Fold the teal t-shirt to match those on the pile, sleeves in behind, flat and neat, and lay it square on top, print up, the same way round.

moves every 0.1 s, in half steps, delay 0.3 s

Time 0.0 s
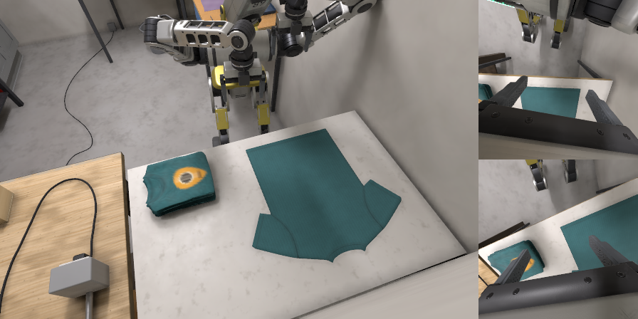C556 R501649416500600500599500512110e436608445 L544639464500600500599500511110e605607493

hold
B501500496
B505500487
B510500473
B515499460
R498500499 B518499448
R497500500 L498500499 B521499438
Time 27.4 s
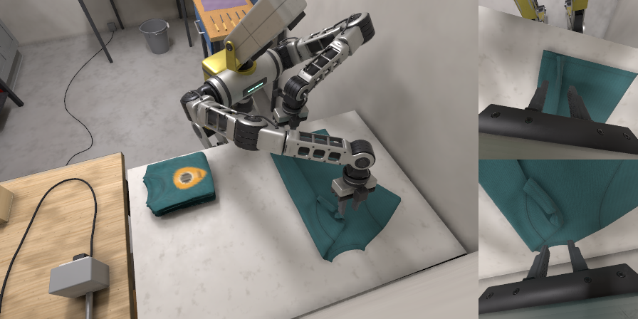C556 R579689330508596472597498522041e504635364 L540689408497600499596503529050e594615454

R478516504511532494505 L497518513501500498506e496498499
R479516506510532495500 L498518511501500498500
R480518504508532497500 L498518511501500498504
R483516504510530498500 L496518510
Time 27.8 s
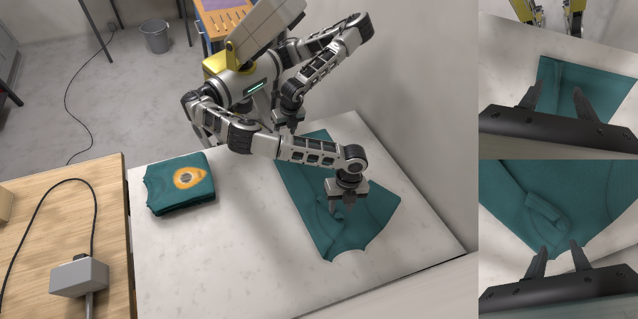C556 R574692332507597478600492497047e500635361 L539693411499600499596502529062e593614453

R485518505510530498503 L499518510500500500503
R486520507508530497500 L498518509
R486520504508530497500 L499518507498500499500
R487520502510528498500 L500520506
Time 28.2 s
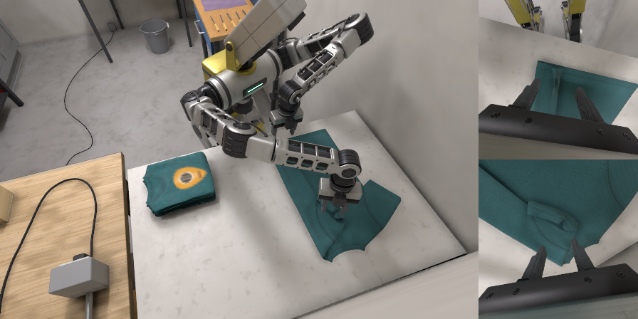C556 R570696333505598483596491474049e497636359 L539697413499600500596501529069e593615452

R489520504508528499500 L499520504
R490522505508530499500 L499520504
R492524503508532499500 L502522504
R493526502510532501500e506508500 L503524503
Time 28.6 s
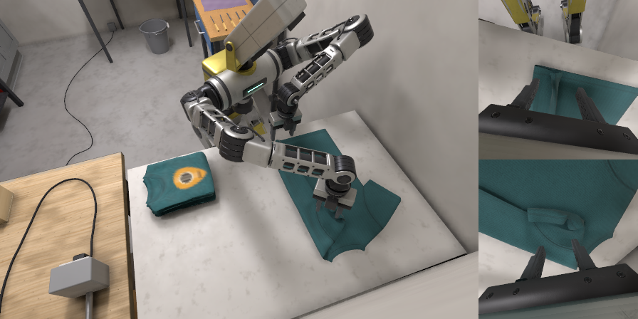C556 R567700334504599488588491453049e496638357 L539701415500600499596500529069e593616451

R495528503510532501500 L502524504
R495526503507530501500 L502522504
R495526503507526501500 L502520501
R495518503506520500500 L504516501
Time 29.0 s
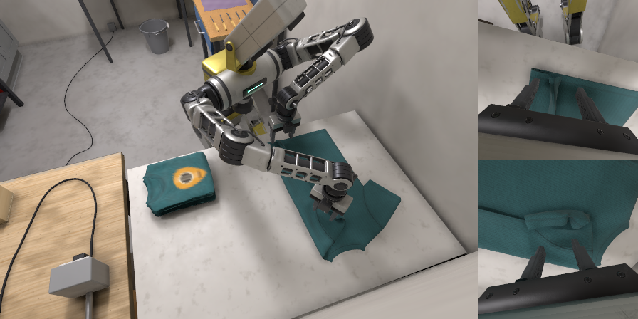C556 R566705334501600495574495433049e496640357 L539706415500600499596500529069e593617449

R497512503504514501500 L504512501
R502506504 L504506501
R506504505 L506502502501500498496
R510500506 L509500502
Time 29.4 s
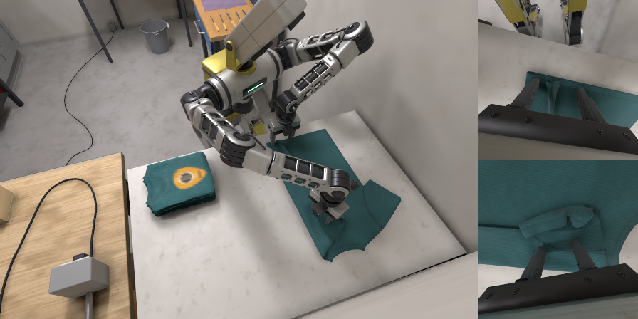C556 R564710335501600499561499421049e496642356 L539710416500600500596500529069e593619448

R515500510 L510500504500500500495
R521502513 L513500506
R525502514 L515500505500500500493
R529500512 L516500503
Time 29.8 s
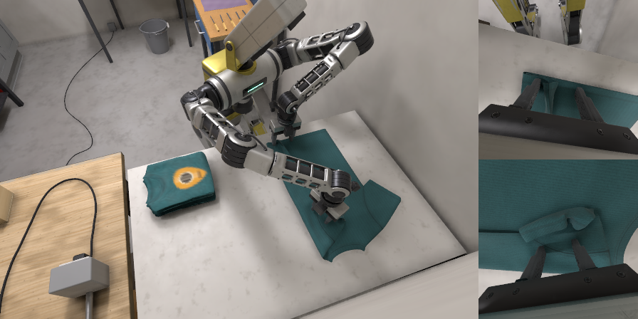C556 R566710336500600500560500420049e499643357 L541711416501600500596500529060e594619449

R531500513 L515502505500500500494
R531500513 L516502506
R532500515 L516500506500500500493
R534500513 L515500505
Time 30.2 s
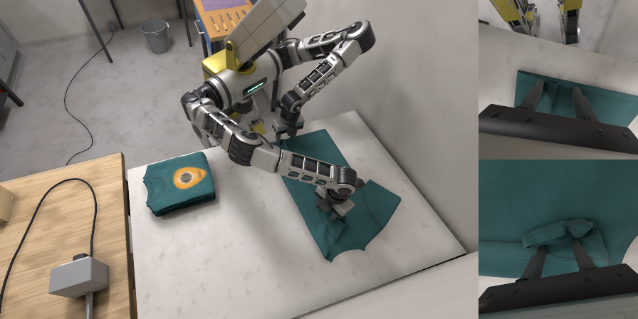C556 R572711339500600500560500420049e504645361 L544711417500600500596500529047e597619451

R532500512 L516500503500500500495e504496514
R531502511 L515500505
R528500511 L513500503500500500496
R523500510 L511500502
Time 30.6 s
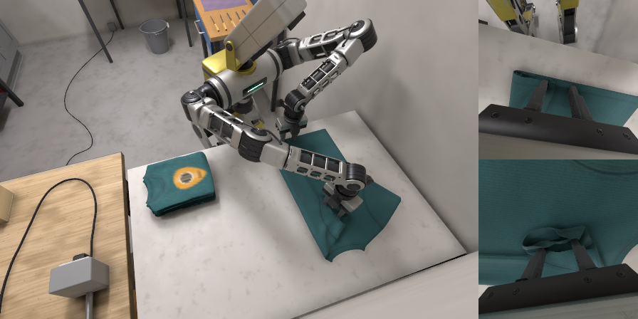C556 R579711342500600500560500420049e512649367 L547711418500600500596500529035e599619454

R518500507 L509500502
R513502506 L506500502
R509500505 L504500501
R503496500 L503496500
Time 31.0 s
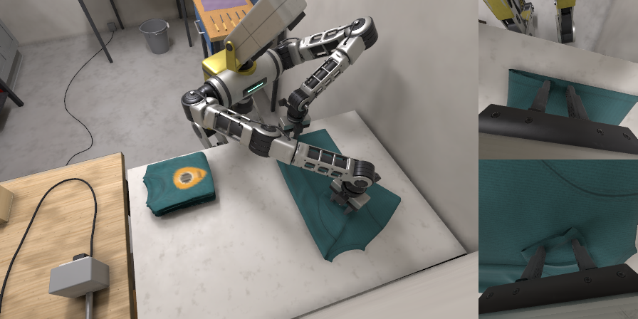C556 R584711344500600500560500420049e519653374 L550711419500600500596500529031e600619457

R498490499498498499500 L500492497
R497482497498494496500 L499484492
R495474496497492495500 L499476489
R491466495497492495500 L499468489
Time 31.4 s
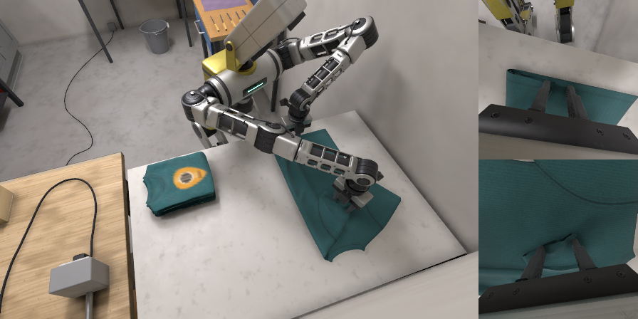C556 R585710345500600500560500420049e520654376 L551710419500600500596500529031e600619457

R490460494497490495500 L499464486
R487456494495488493500 L499460483
R485454493495488493500 L497458482
R482452490497488492500 L496456480
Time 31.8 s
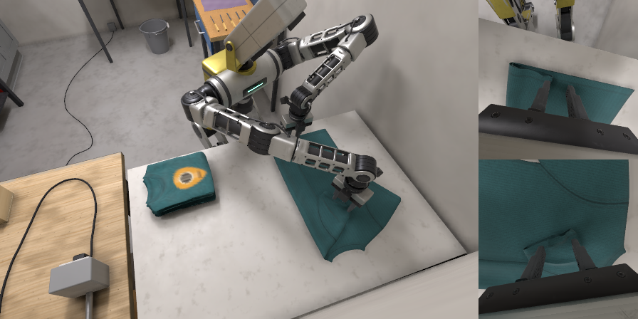C556 R584704344504600497564495424049e513646369 L550705417500600500596500529031e600618459

R484456491497488492500 L494458482
R488472495497492495500 L496474489e490488502
R496490499498496499500
L500500500
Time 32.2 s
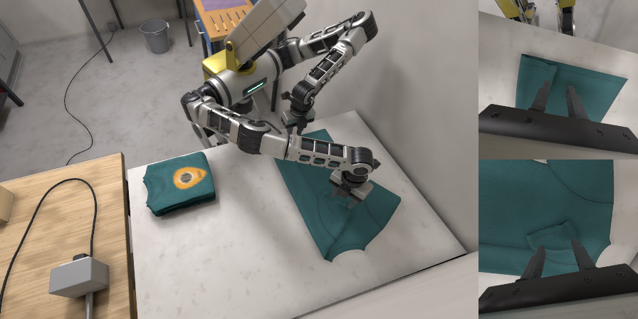C556 R581694342510599494571489430049e505637364 L550695413500600500596500529031e599615460

hold
R496504499502502501508 L498502499
R479518487503514505500 L492516501
R463532476508528509507 L483530504500500500497
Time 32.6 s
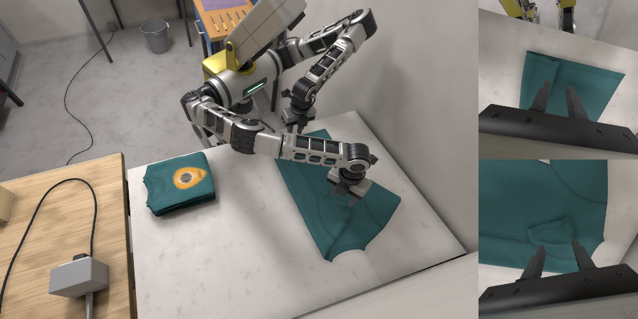C556 R580692342511599494572487432049e504636363 L549693412500600500596500529031e598614460

R457538470508532509500e486510485 L479536506
R458536472508530509504e485510487 L480536504
R463534476506526508500e488512487 L482532503
R466532478505524507500 L485530502
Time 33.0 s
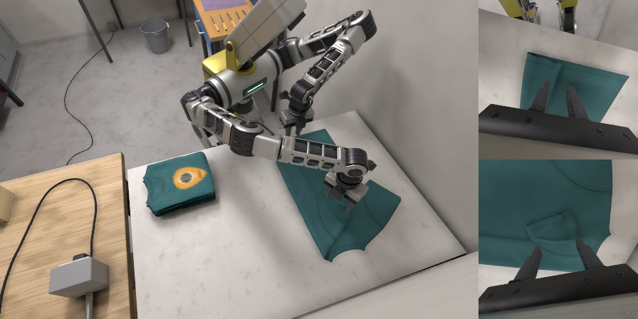C556 R575697338506600496563493423064e502638361 L547697413500600500596500529028e597615456

R475528483503522505500 L487526502
R481526489503518503500 L490524502
R485524490502514501500 L493520502
R488522492500512500503 L494520500
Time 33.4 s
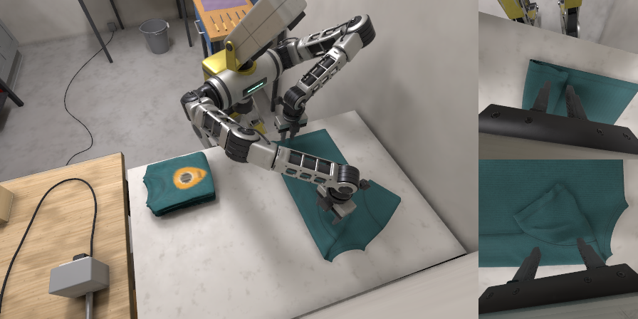C556 R567704333501600500547499412068e499641358 L543704413500600500596500529028e594617451

R491518495500512500500 L496518502
R491516495500510500500 L496516502
R494516495499508502500 L497512500
R497514497500506500500 L498510499
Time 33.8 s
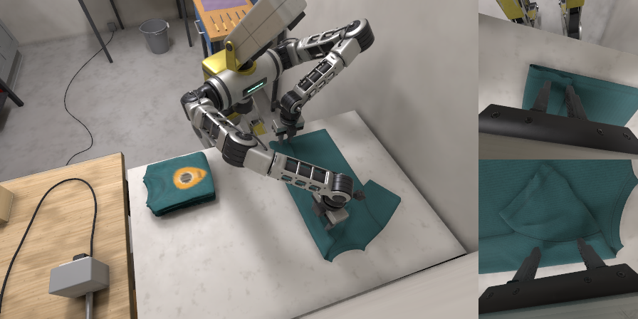C556 R564709332500600501538501407071e497642357 L542709413500600500596500529028e594618449

R500508500500504500500 L500508500
R500502500500502500497
R500500500500500500509
L500500500
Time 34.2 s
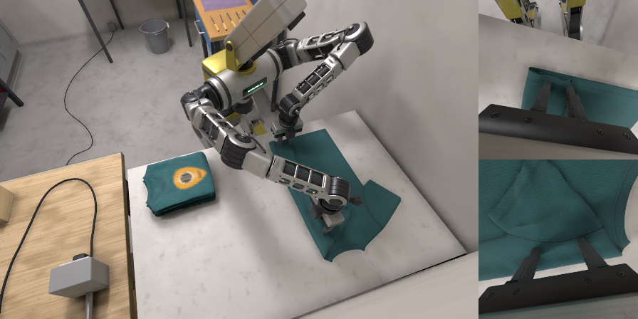C556 R563712331499600501532501405071e497644356 L541711413500600500596500529028e593619447

hold
hold
hold
R497500497 L496500499
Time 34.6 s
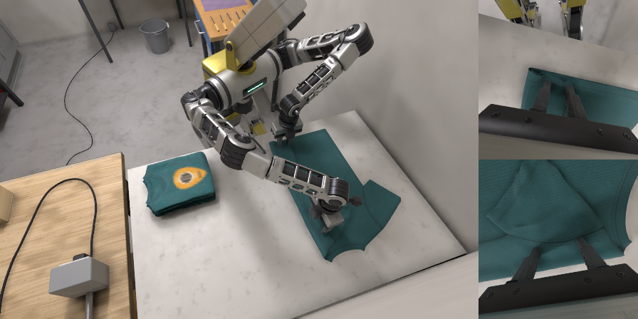C556 R563712331499600501532501405070e497644356 L541711414500600500596500529028e593619447

R494500498 L491500498
R493500496 L490500496
R493500496 L490500496
R491500498 L491502498
R491500498 L491502498
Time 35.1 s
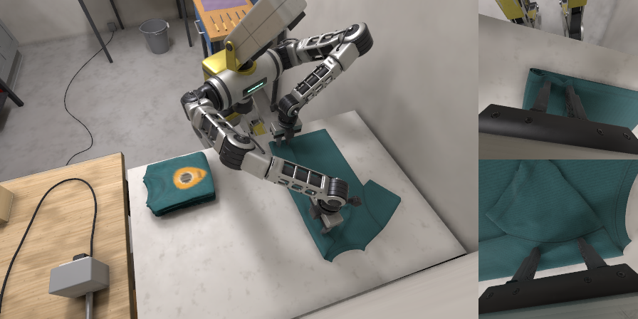C556 R562712330500600501532501405070e496643356 L540711413500600500596500529028e592619446

R493500496498500499500 L491500498e490496494
R493500496 L490500496e490494494
R493500496 L490500496
R493500496 L491500498
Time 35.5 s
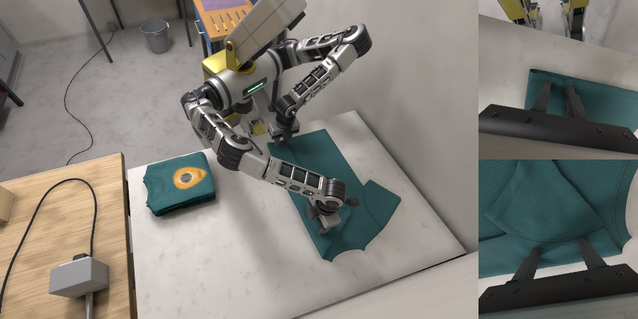C556 R560712330500600500532500405070e494643355 L538712413500600500596500529028e591619445

R493500496 L491500498
R493500496 L491500498
R491500498 L491500498
R493500499 L491500498
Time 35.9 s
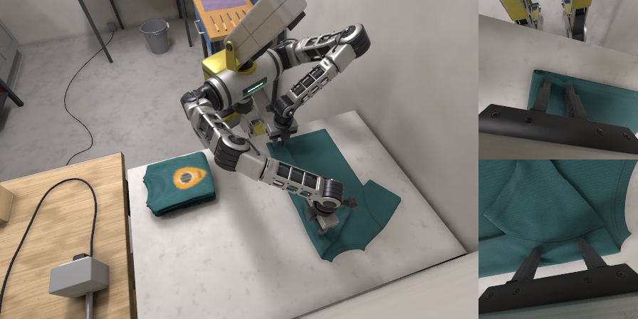C556 R558711329500600500532500405070e492642354 L536711412500600500596500529028e589618443

R496500499
R498502499
hold
hold
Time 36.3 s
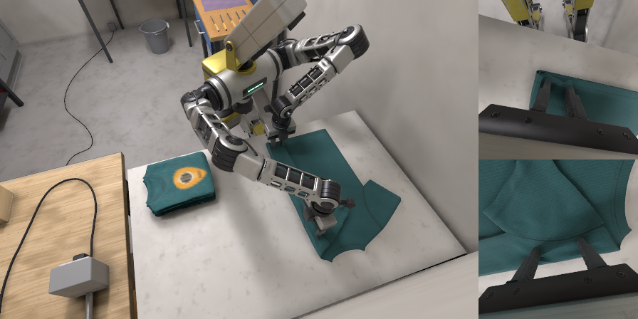C556 R557711329500600500532500405070e491642353 L535711412500600500596500529028e588618442

R500494500500498500500 L498494499
R500488500 L498488499
R500482500 L500482500
R500480500500498500500 L501480498
R500478497500496500500 L501480498
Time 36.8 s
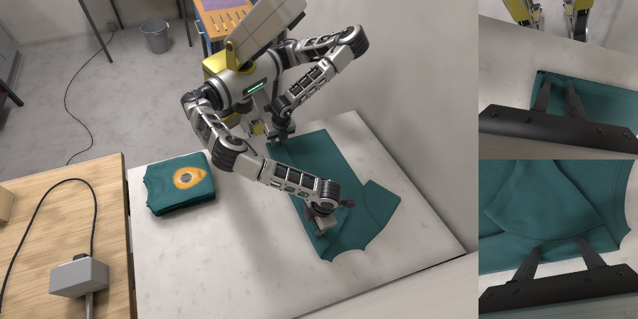C556 R557710328500600500533500406070e491641353 L534710412500600500596500529028e588618443

R498478496500494500500 L500478497
R498478496500492500500 L501480496500502500500
R497480495500492500500 L501482496
R492484491499490502500 L501484493500504500500
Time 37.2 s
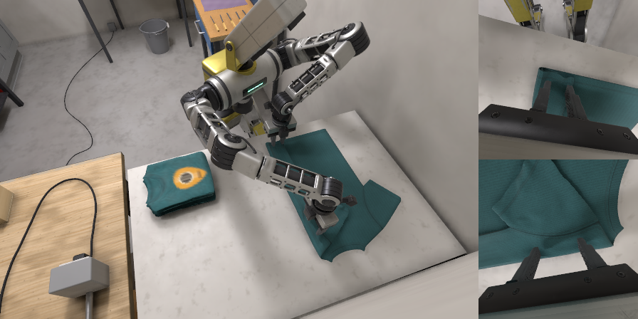C556 R557706328500600500535500406070e490639354 L535706411500600500596500529028e589617445

R488484487499488502495 L501484490500506500500
R479484482500484500500 L500484484500510500500
R471484475500480500494 L500484479500516500500
R462484470499476502500 L500486473500520500500
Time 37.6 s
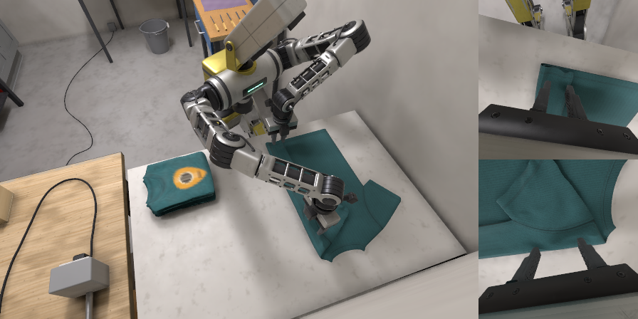C556 R555702326500600499542500409065e489638354 L535702410500600500597500526028e589616446

R457486468496472502494 L501488472500522500500e495506490
R451488462496470502500 L499488467500526500500e495508488
R446490458499470502493 L498488466500528500500e495512485
R445490457500468503500 L499490465500530500500e494514482
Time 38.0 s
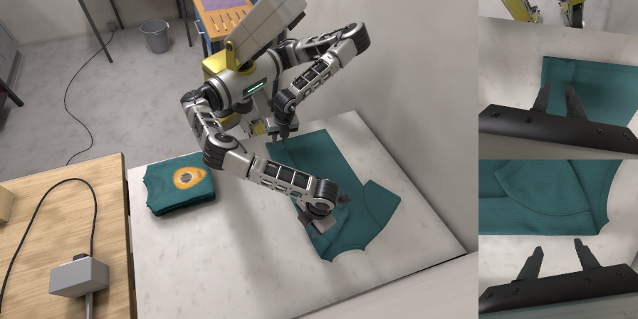C556 R548699320499600498557499418053e483637352 L535699405500600500599500513028e589618444

R442492457497468503493 L499492462500532500500e493516481
R442492457497468503500 L499494462500532500500e493516481
R442496457497468503494 L500496463500530500500
R448496460497470503500e469496497 L499498465500528500500
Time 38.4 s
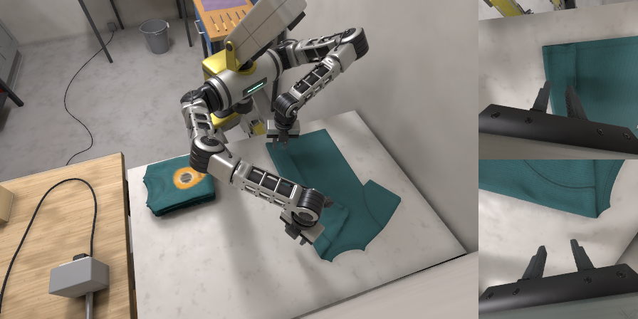C556 R536696311499600496575499434039e474636349 L534697397500600500600500490028e588621441

R449498464497472503495 L499498467500526500500
R455498466497476503500 L498498472499524502500
R461500472499480504500 L500500476499520502500
R479500484500488503500 L499500486498512499500
